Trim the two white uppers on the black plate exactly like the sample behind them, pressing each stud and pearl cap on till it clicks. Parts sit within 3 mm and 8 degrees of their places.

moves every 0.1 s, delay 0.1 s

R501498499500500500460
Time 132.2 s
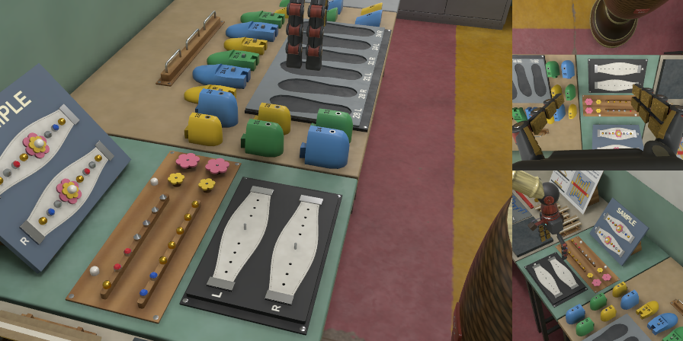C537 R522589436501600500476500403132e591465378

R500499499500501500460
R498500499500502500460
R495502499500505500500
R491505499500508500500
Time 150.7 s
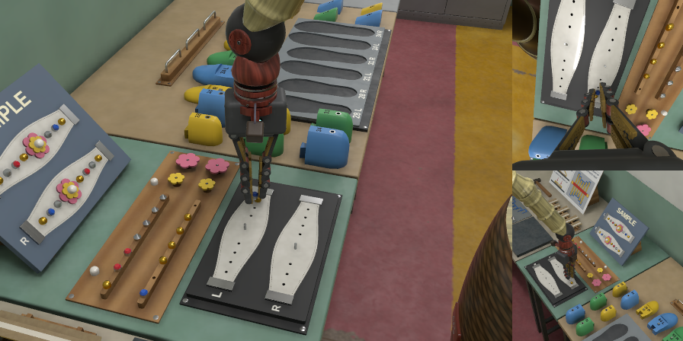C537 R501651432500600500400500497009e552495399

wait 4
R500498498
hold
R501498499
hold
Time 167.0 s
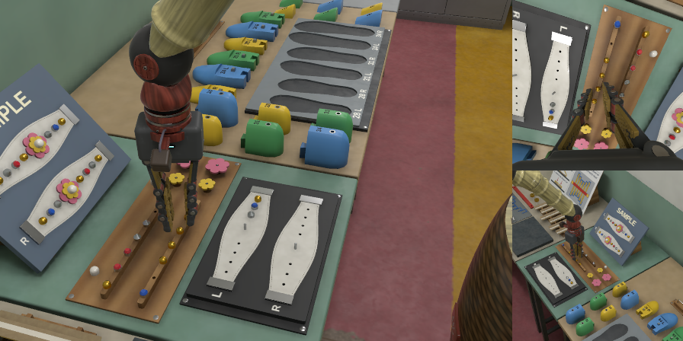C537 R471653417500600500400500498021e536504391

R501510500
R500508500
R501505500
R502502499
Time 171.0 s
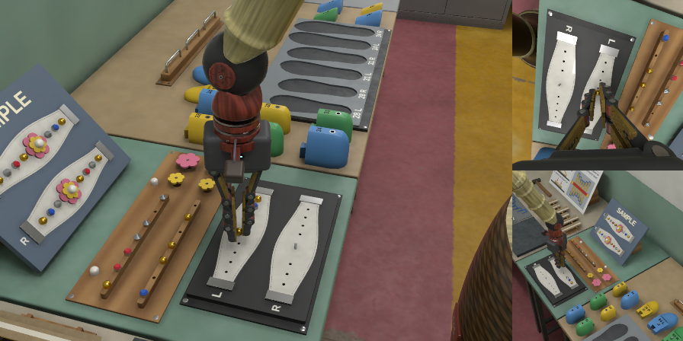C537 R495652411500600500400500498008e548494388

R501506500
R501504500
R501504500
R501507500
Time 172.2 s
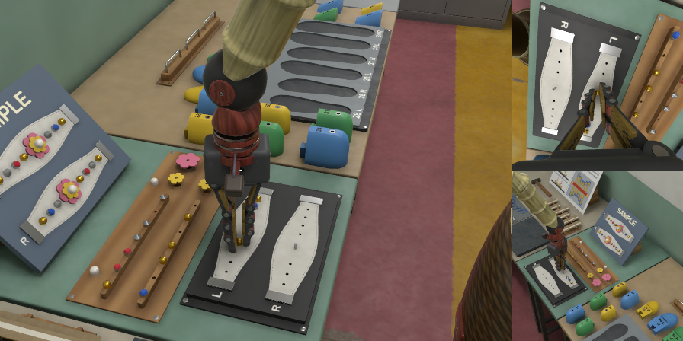C537 R495658410500600500400500498008e544498389

R501501500
R501499500
R501498500
R500497500
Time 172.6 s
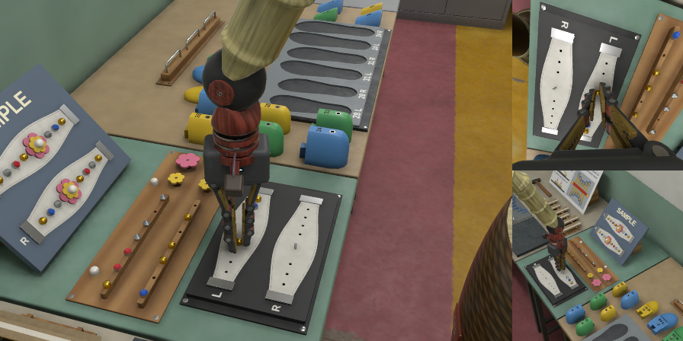C537 R495658410501600500400501498008e545498389

hold
hold
R500497500500500501513
hold
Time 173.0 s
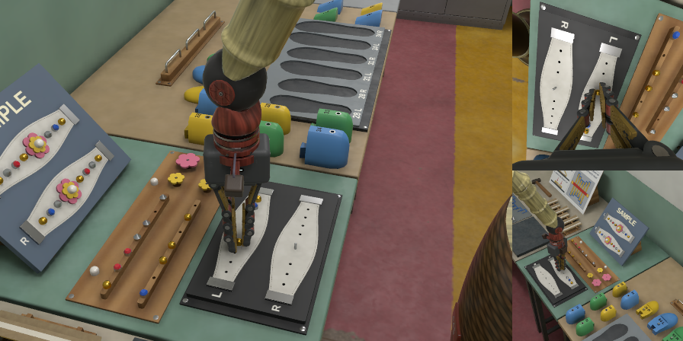C537 R495658410500600500400500498008e545497389

hold
hold
hold
hold
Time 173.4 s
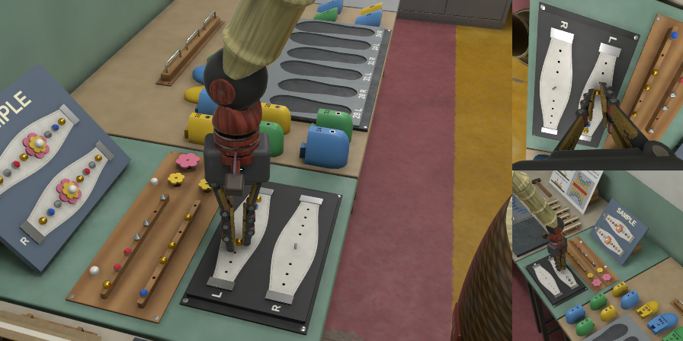C537 R494657410500600500400500498015e545497389

hold
hold
R502497500
R502493500
R501488499
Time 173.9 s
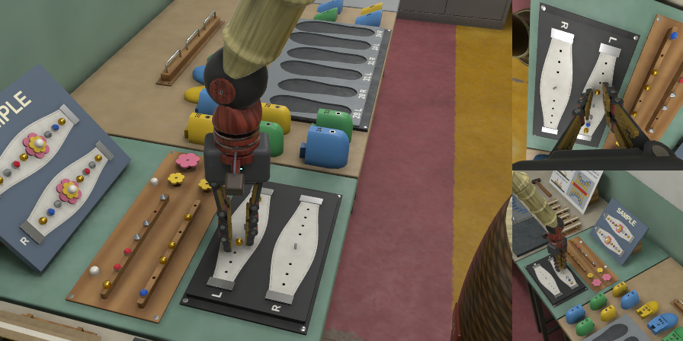C537 R495657410500600500400500498021e545497389

R500483499
R496482498
R490486497
R482491494
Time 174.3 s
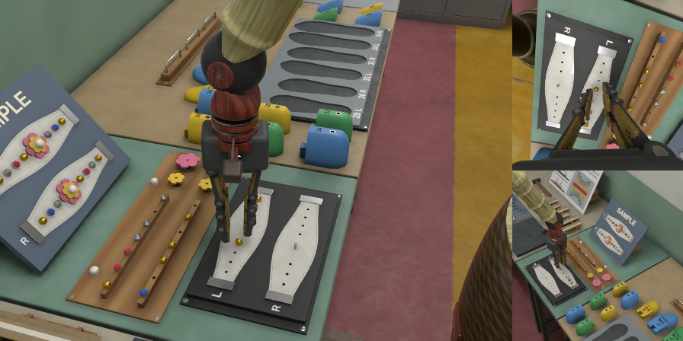C537 R493651410499600500400499498021e548494387

R473495492
R466498489
R460499487
R457498486
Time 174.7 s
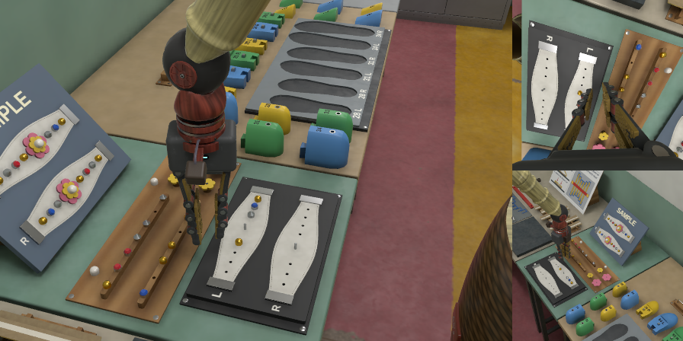C537 R479650405500600500400500498021e541497384

R455498486
R456499486
R458500487
R463502489500500501500
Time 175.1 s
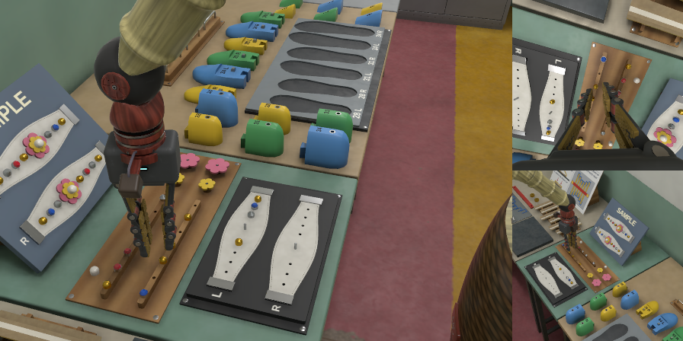C537 R460650400500600500400500498021e532504381

R471504491
R479504494
R487503496
R494501498
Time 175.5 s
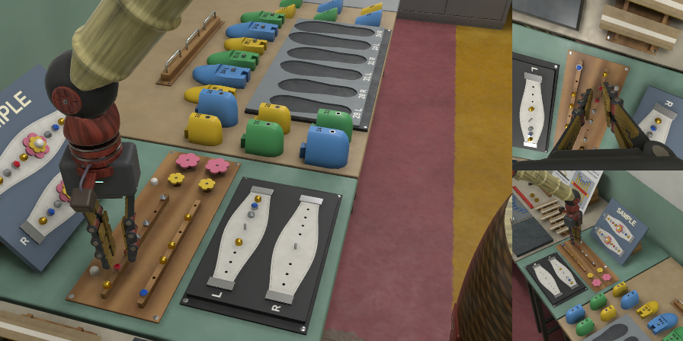C537 R450652397500600500400500498021e526510380

hold
hold
R501498501
hold
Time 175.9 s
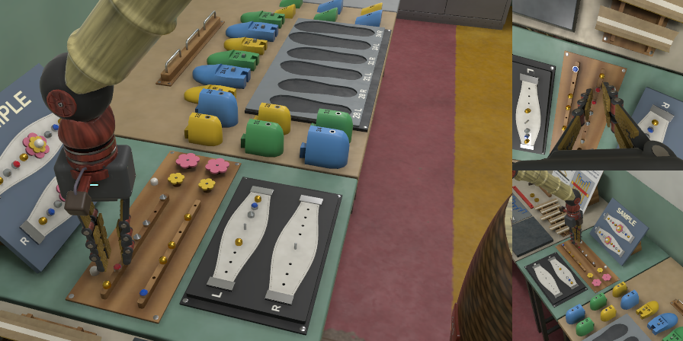C537 R449653397500600500400500498021e525511379

hold
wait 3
R502502501
R502507501
R502509501
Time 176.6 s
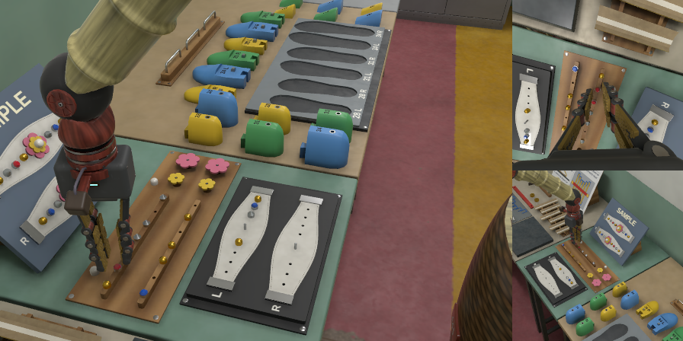C537 R449654397500600500400500498021e525512380

R501508501
R501505501
R501503500
hold
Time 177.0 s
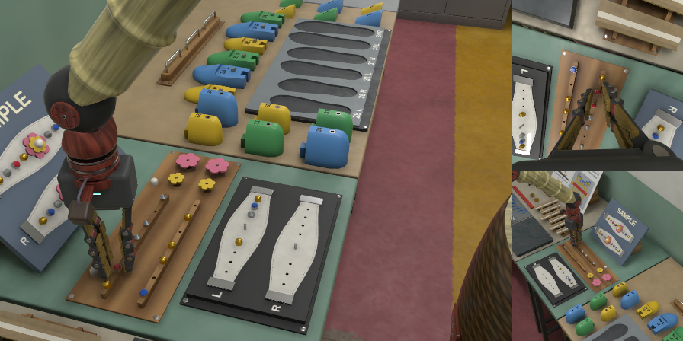C537 R449657397500600500400500498021e524514380

hold
R501498501500500500479
hold
hold
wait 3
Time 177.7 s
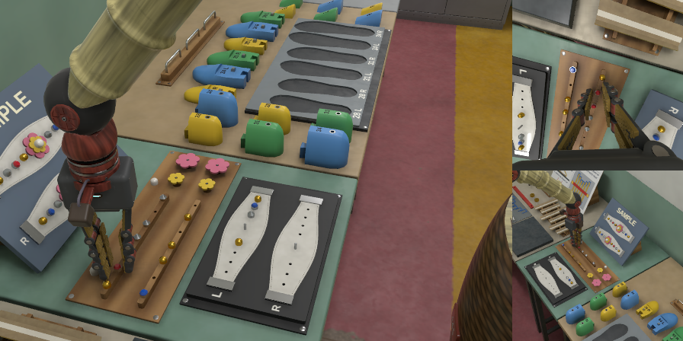C537 R449657397500600500400500498021e524514380

hold
hold
hold
hold
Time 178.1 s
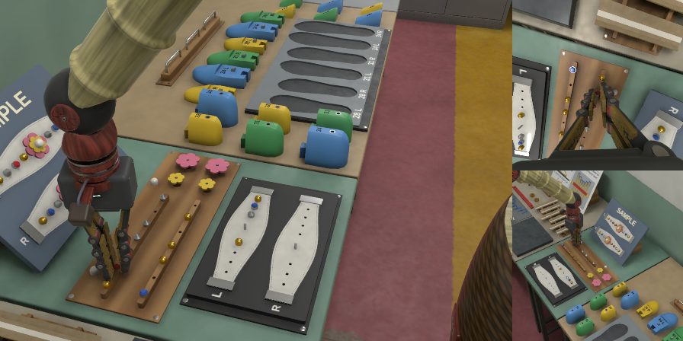C537 R449657397500600500400500498010e524514380

hold
hold
R502494500
R502490500
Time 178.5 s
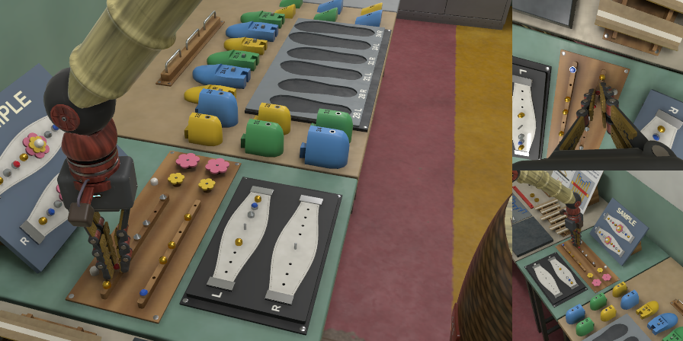C537 R449657397500600500400500498009e524513380

R503485501
R507483502
R514483504
R523487505
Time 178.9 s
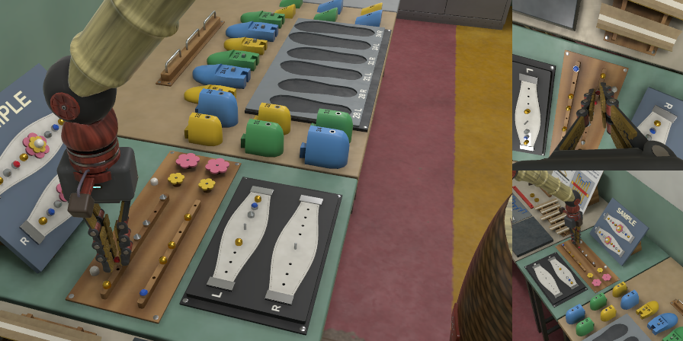C537 R450653397500600500400500498009e526510380

R533493507
R541497509
R548499510
R552499511
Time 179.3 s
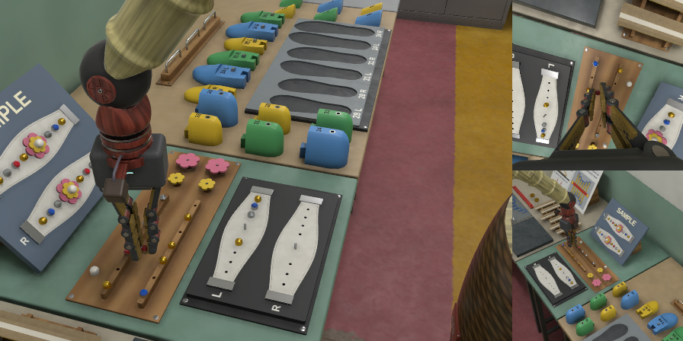C537 R462650399499600500400499498009e533503381

R552500511
R549501510
R541502508
R532502507
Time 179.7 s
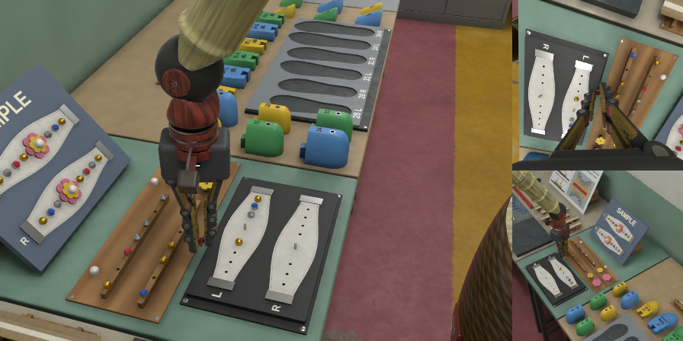C537 R485650404499600500400499498009e545494384

R521502505
R513501503
R507500501
hold
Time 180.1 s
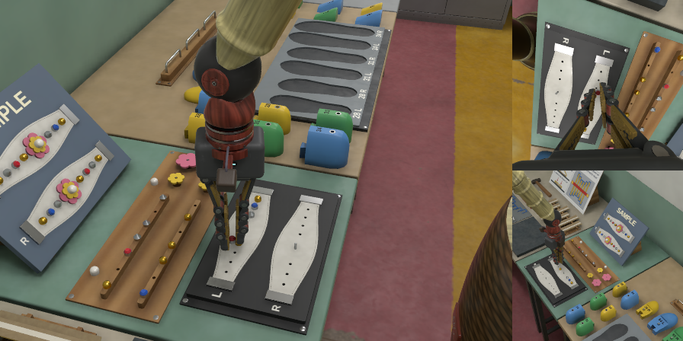C537 R493651405500600500400500497009e547493385

hold
hold
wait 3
R501503500
R501508500
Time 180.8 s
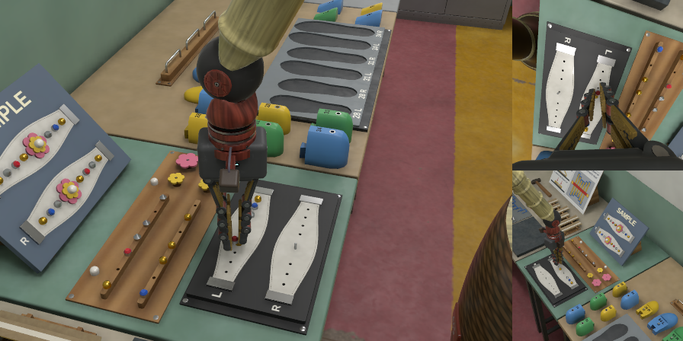C537 R493651405500600500400500498009e548493385

R501509500
R500506500
R501504500
R501504500
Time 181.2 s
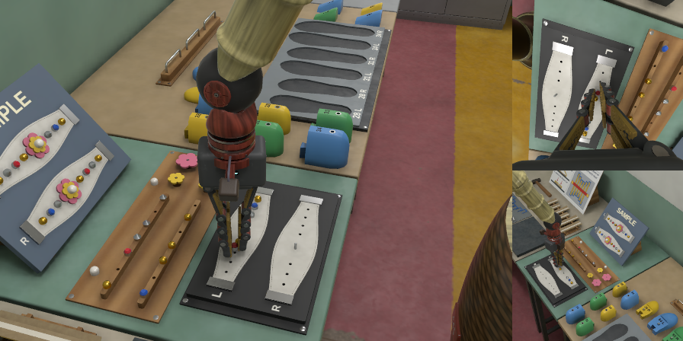C537 R493655405500600500400500498009e546496386

R501506500
R501508500
R501510500
R501511500
